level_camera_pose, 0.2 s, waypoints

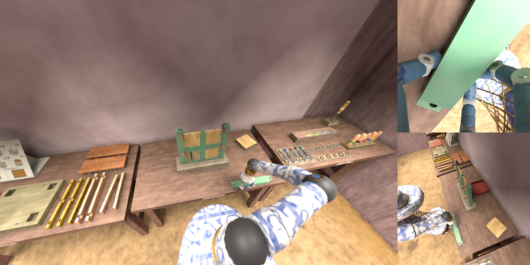R 325 927 443, -1 100 -1, 20 -1 -98, 39, tips 0 -38 147, 14 17 142, -13 17 142. Base. Head -10 43. Camera 943, 0 68 73, 100 0 0
R581732361499600499520499402039t500500500i500500500m500500500 B500500500 E500500

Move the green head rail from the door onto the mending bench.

R581732361499600499520500402041t500499500i503500501m497501501
